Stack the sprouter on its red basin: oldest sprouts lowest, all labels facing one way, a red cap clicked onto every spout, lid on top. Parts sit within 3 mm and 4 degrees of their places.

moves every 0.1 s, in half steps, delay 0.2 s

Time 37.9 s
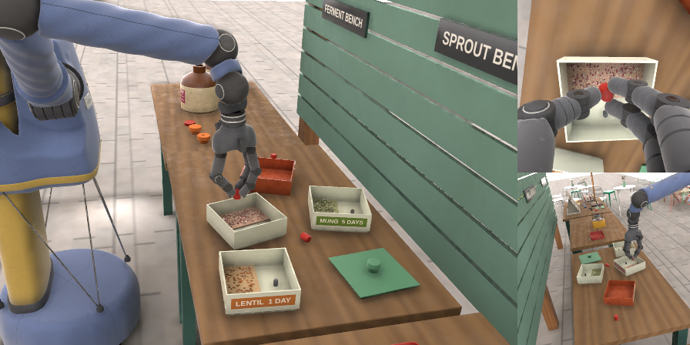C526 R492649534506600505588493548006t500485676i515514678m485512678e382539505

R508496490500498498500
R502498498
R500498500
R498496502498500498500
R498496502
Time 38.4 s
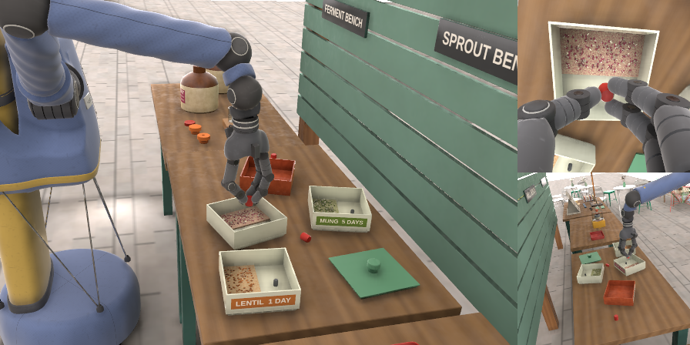C526 R498648527506600505585492551006t500485676i515514678m485512678e386538506

hold
R498498500t500514494i500489496m500488495
R502502491t500523488i500482492m500481491
R506510482t500529484i500477489m500476488
R511526469500502500500
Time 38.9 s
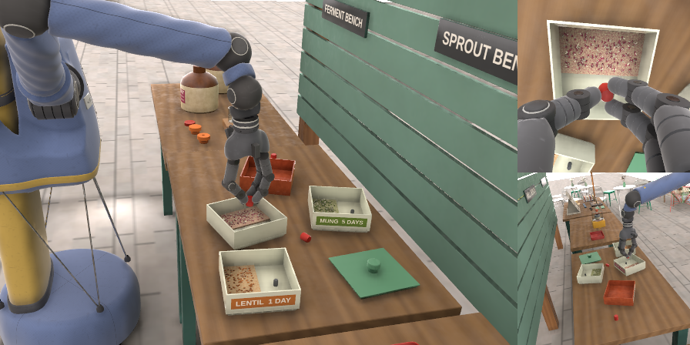C526 R499649527507600504585492551005t500486676i515514678m485512678e386538507

R514540464
R510546473
R504544489m500476488
R498534500
R496528501
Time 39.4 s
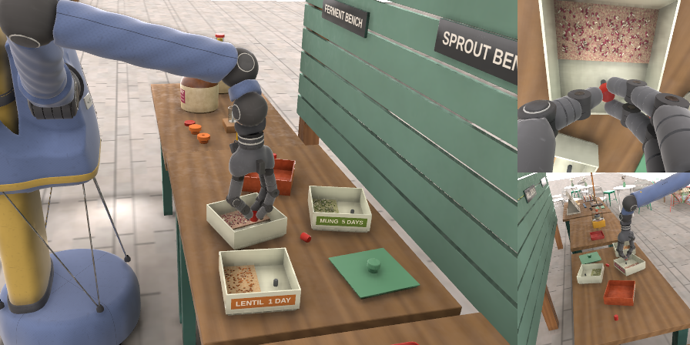C526 R502657520506600504586492551003t500487675i515513677m485512678e390543504

R497524503
R498524502
R498526500
R498530500
R498530500
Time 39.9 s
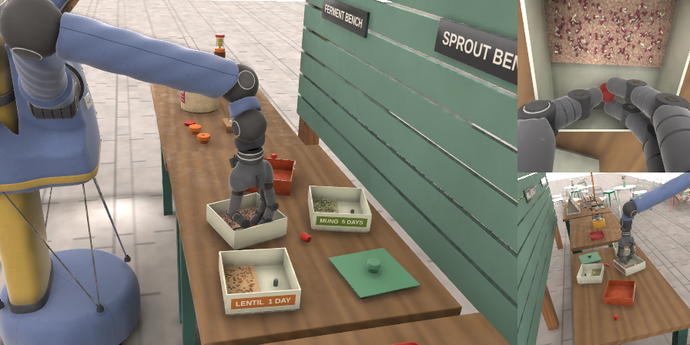C526 R502665519507600504586492551003t500487675i515512677m485512677e391547502

R500524500
R500508500e507504503
R500490502e501494506
R498490502
R497490503
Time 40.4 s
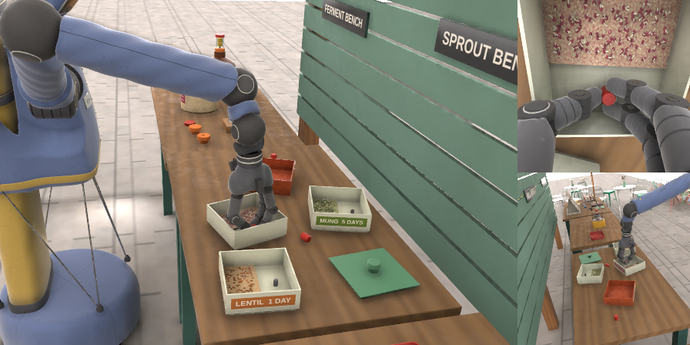C526 R502667519507600504586492551000t500488675i515512676m485510676e391548501

hold
hold
hold
hold
R498496500t500526486m500479490
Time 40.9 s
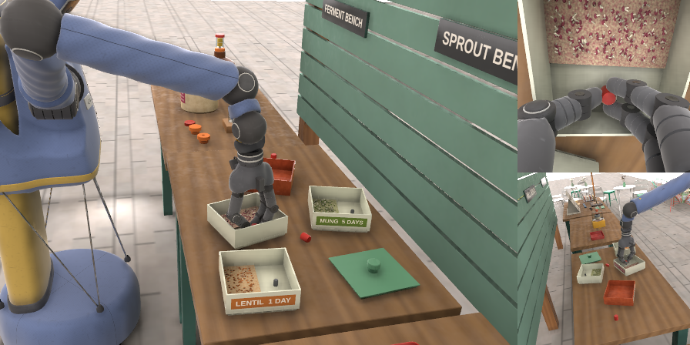C526 R502666519507600504586492551001t500488675i515512677m485510677e391547502

Rt500518491i500486494m500487494
Rt500500498i500501499m500502499
Rt500488501i500511501m500512501
Rt500486502i500512501m500514501
Ri500512502m500514502
Ri500508501m500510501
Ri500507501
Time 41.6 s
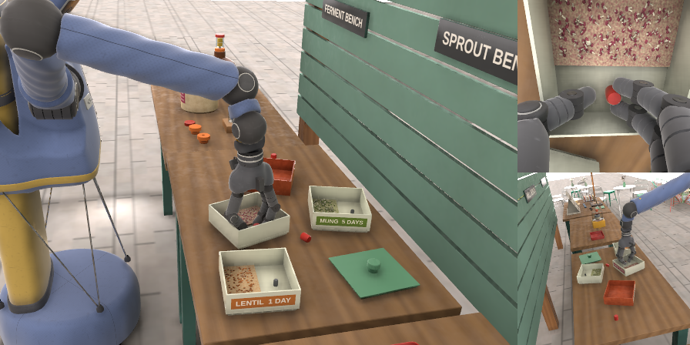C526 R502666519507600504586492551021t500477676i515521677m485521677e391547502

Rm500503500
Ri500498500m500497500
R498496500m500496500
R498484500i500497500
R498464502t500501500i500498500m500498500
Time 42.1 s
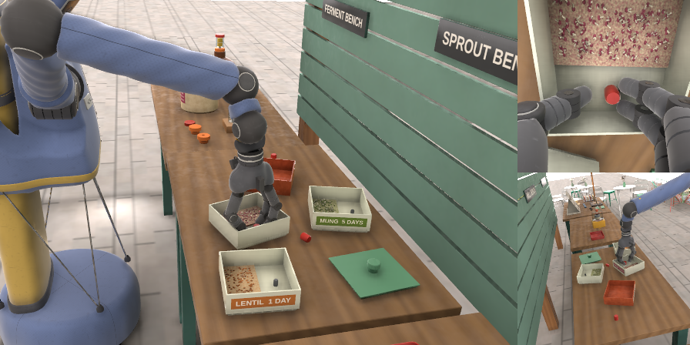C526 R502666519507600504586492551031t500474677i515527678m485527678e391547502

R499430504t500501500
R499406513500498500500
R503412549500492500500
R508440590500484500500e523462536
R515472618500480502500e539470536
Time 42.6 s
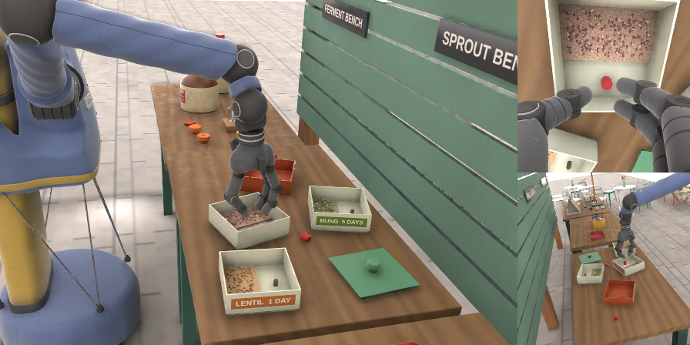C526 R502651521507600504585492552027t500474677i515524678m485524678e389541505

R515492630500480502500e547482534
R514504632502478500500e550490532
R514504630502478500500e551490533
R514500630502478500500e554488537
R512502633502480500500e557488542
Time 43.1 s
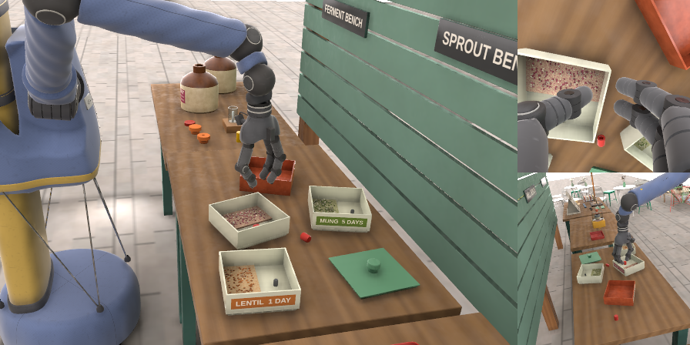C526 R506647552506600504575493566027t500475677i515524678m485524678e397533515

R514502632504480499500e558486546
R514504630504478499500
R514502632502478500500e564500547
R514502632502478500500e570518537
R514504630504480499500e576536528
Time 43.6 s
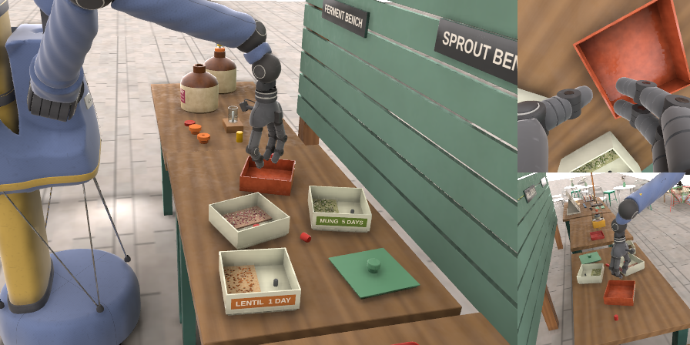C526 R511648586504600505561493579027t500475677i515524678m485524678e412527529

R515502630504480499500e576528536
R515502626502480500500e573520549
R514500624502480500500e575526548
R510502606502482500500e569542531
R509500584502486500500e562548519
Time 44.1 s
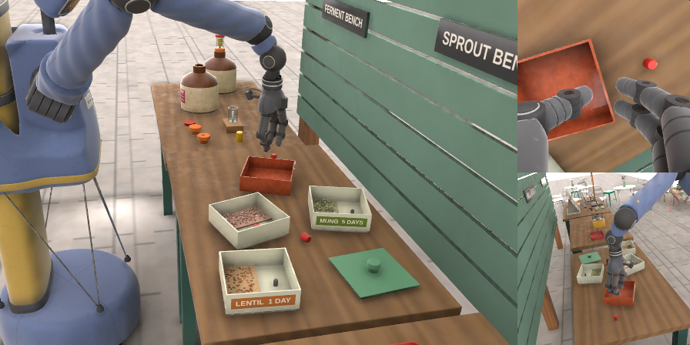C526 R515649620503600506545493589027t500475677i515524678m485524678e430530542

R505500556502492500500e545542508
R502498536502496500500e530528503
R500498518
hold
hold
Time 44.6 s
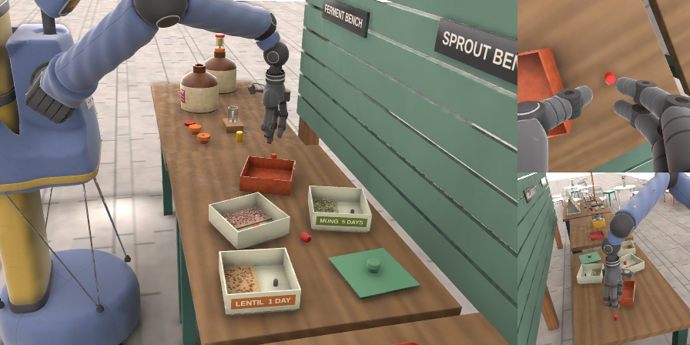C526 R517650637502600507537493593027t500475677i515524678m485524678e444538549

hold
hold
hold
R498498500
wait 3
R498508502
R499522506
R502544510
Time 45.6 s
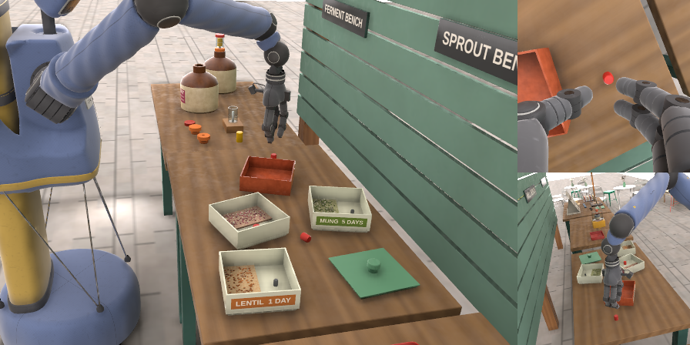C526 R517650637503600507537492593027t500475677i515524678m485524678e444538549

R505558511
R502560508
R499554506502498498500
R497536503
R496522501
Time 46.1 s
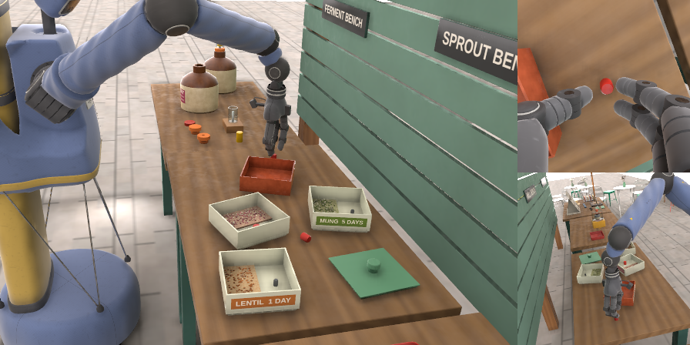C526 R518664639502600507537493593027t500475677i515524678m485524678e449543551

R498506500
hold
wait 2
R498498502t500505500i500495500m500495500
hold
R497496503t500505500i500495500m500494500
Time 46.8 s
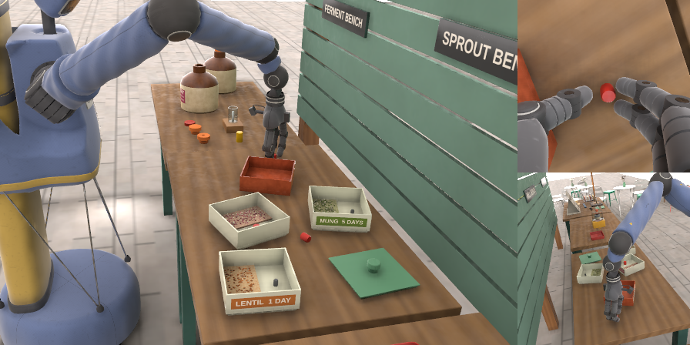C526 R518668639503600508536492593027t500475677i515524678m485524678e451546550

R497496503t500505500i500495500m500494500
Rt500505500i500495500m500495500e505512497
Rt500505500i500495500m500494500
Rt500505500i500494500m500494500
R498494500t500502499i500498499m500498499
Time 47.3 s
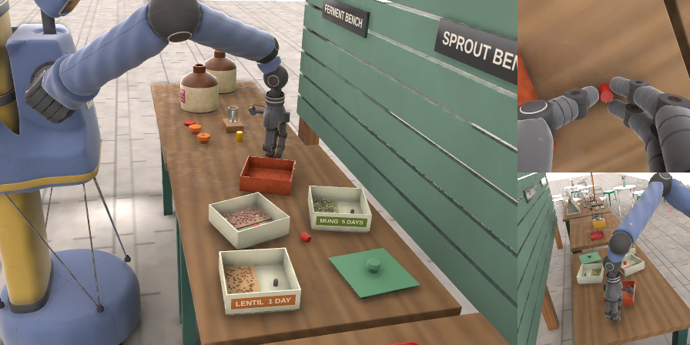C526 R518668639503600508536492593011t500483677i515516678m485516678e451546550

R498482498t500506497i500495497m500496497
R502468491t500511495i500492496m500493496
R515450468500496500500t500512495m500492497
R527438440500492500500i500492497m500492497
R539436413500490500500
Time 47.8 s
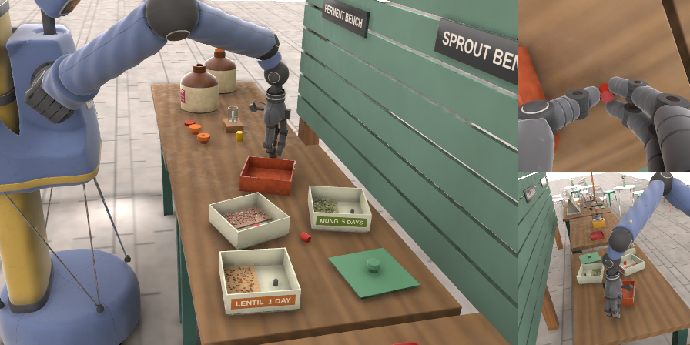C526 R519664637503600508536492593007t500485676i515514678m485514678e450545549

R547446399498488500500
R553460389498486500500e480500474
R554474385498488500500
R555484381498488498500
R553488383498488498500
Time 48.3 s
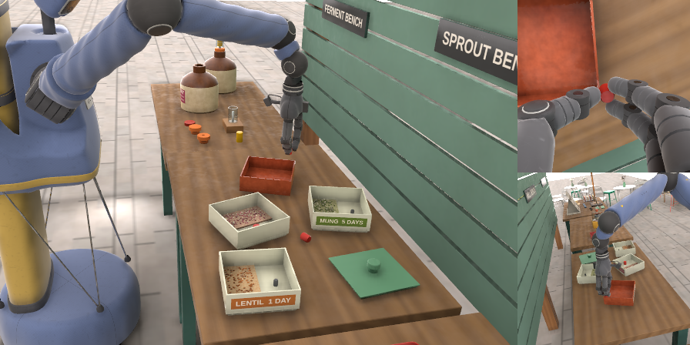C526 R531651613502600509526491596007t500485676i515514678m485513678e442541542

R555490383498488498500
R554492385498488498500
R555492383498488498500
R555492381498488498500e521514512
R553492383498488498500e529516518
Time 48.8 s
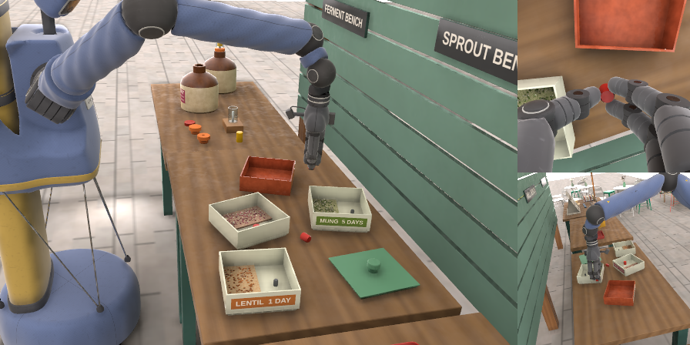C526 R545649582501600509515491598007t500485676i515514678m485513678e440542539

R549494390498488498500e534516523
R544494406498490498500
R534494426498492498500
R521496450496494499500
R512496471
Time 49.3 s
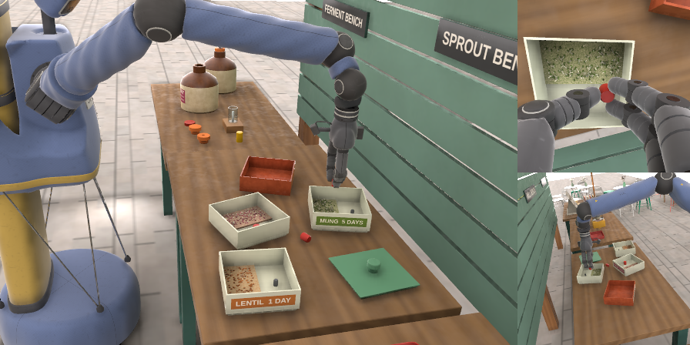C526 R558648554500600509505491599007t500485676i515514678m485513678e445545543

R504496489
R501496496
hold
hold
hold
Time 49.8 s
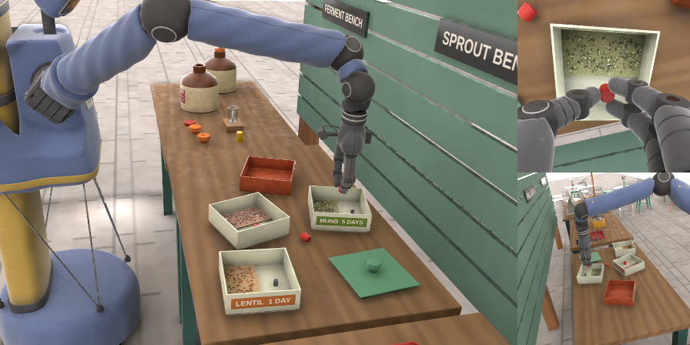C526 R561648548500600508503492600007t500485676i515514678m485513678e448545546

hold
hold
R497496503
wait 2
R497496503
hold
R498496502t500513494i500489496m500490496
R508502500t500523488i500482492m500483492
R518510500t500528484i500477489m500478490
R533528499i500476489
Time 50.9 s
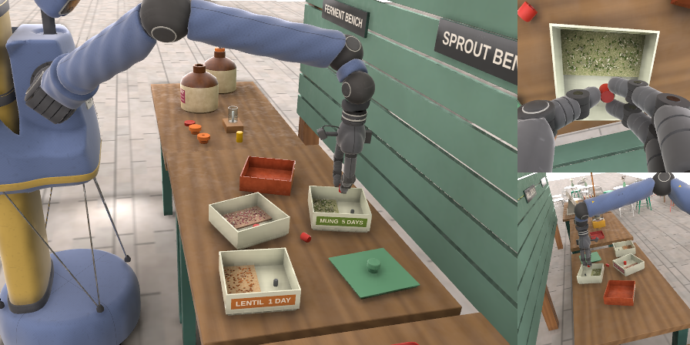C526 R561648548500600508503492600006t500485676i515514678m485513678e448545546

R539542499
R529550500
R511546502502498498500t500526486
R498534500
R496524501500500498500
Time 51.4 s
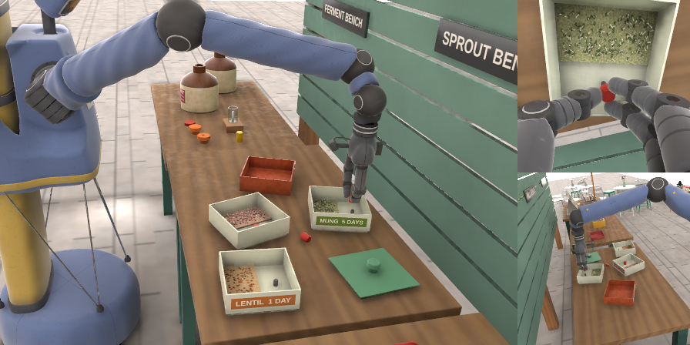C526 R569656547499600508503492600003t500487675i515514678m485511677e456552551

R498524500
R498526502
R496526501
R496526501
R496528501
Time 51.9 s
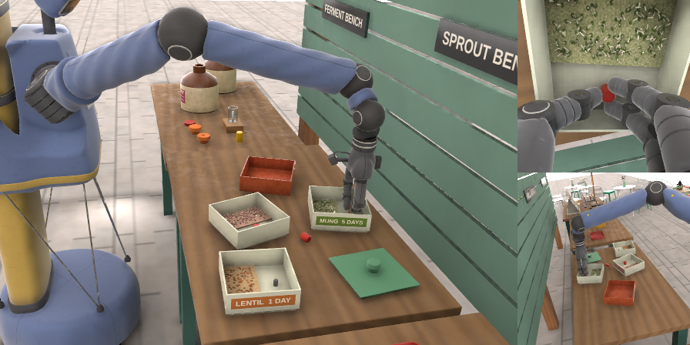C526 R570665547500600508502492600003t500487675i515514677m485511677e457556548

R496524501
R496510501
R496496501
R497496503
R497496503
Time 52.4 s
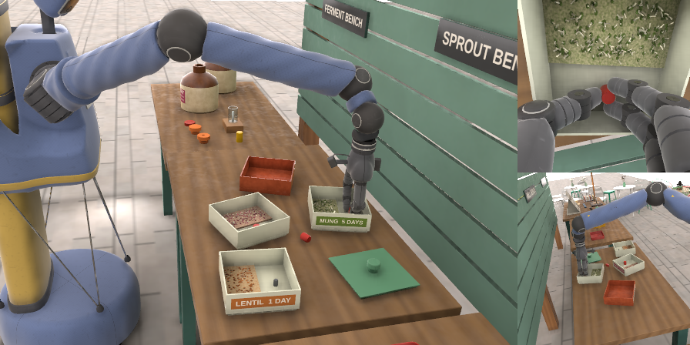C526 R570666547501600508502492600003t500487675i515514677m485511676e457557548

hold
Ri500477490m500479490
Rt500520490i500482493m500484493
Rt500507497i500494498m500494498
R497498503t500499500i500501500m500501500
Rt500498500i500502500m500502500
Rt500498500i500503500m500503500
R496498501t500497500i500503500m500505500
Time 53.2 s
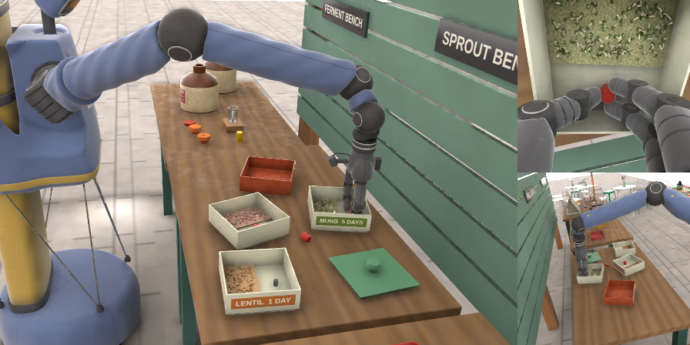C526 R570665547500600508502492600005t500486675i515515678m485512677e457557548

Rt500491501i500507500m500512501
Ri500508500m500513501
Rt500494501i500506500m500510501
Ri500502500m500503500
Rm500499500
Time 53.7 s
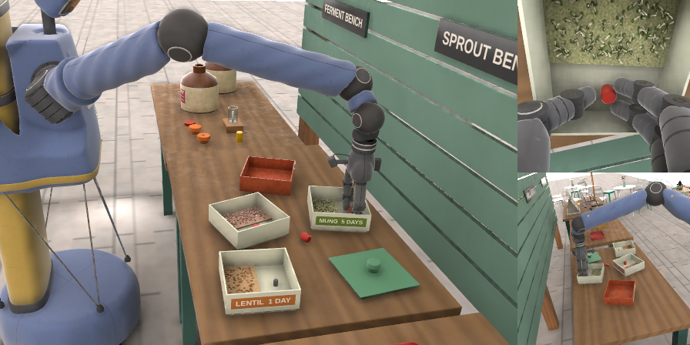C526 R570666547500600508502492600023t500477676i515523678m485522677e457557548

R497494503t500499500i500499500
R497482503
R498462500
R498432500500496500500
R496414501500486500500
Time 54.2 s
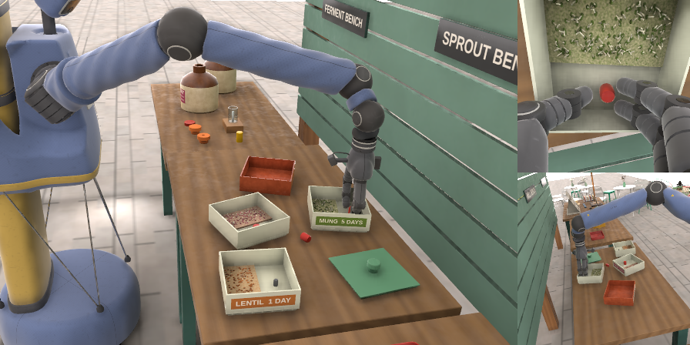C526 R570664547500600508502492600027t500475676i515524678m485524678e456556548

R493428504498458500500
R490456502496430499500
R486478501496414499500
R479484499496412499500e497474531
R473490498497410497500e490474519
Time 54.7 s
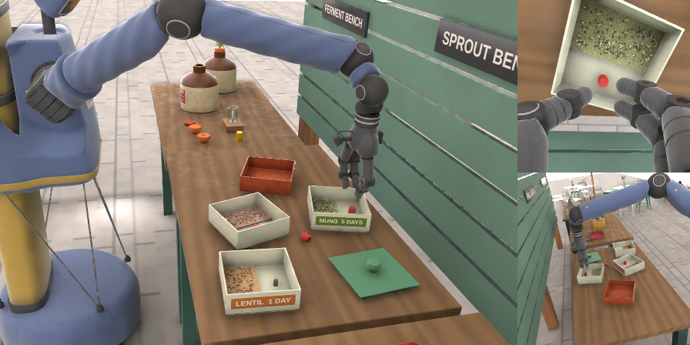C526 R568649547498600506467494594027t500475676i515524678m485524678e455546556

R473494500497410497500e488486501
R473500500497414497500e491504479
R475504500499418496500e490514463
R479504499499428496500e491518463
R484500500499442496500e495518468
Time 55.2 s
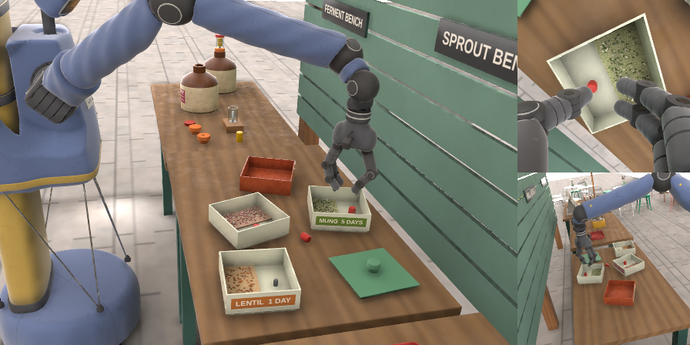C526 R563648547498600501409498542027t500475676i515524678m485524678e450538558

R486498501500460498500e499516480
R488500501500476500500e503514487
R495498503500488500500e507514496
hold
hold
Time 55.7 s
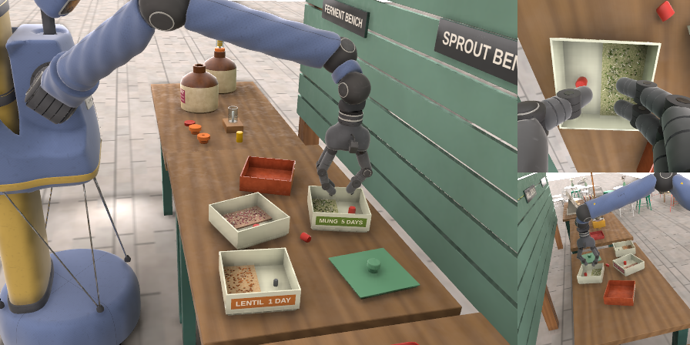C526 R559649546500600500400500503027t500475676i515524678m485524678e447540550

hold
Rt500499501i500501501m500500501
Rt500486504i500514504m500514504
Rt500455504i500545503m500545503
Rt500427491i500562496m500562496
Rt500425477i500576479m500576479
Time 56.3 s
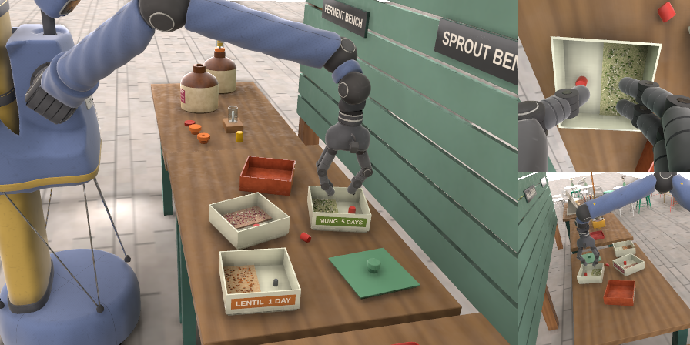C526 R559649546500600500400500502045t500466679i515533681m485532681e447540550

Rt500450476
Ri500531483m500531483
hold
Rt500495496i500504497m500504497
Rt500499498
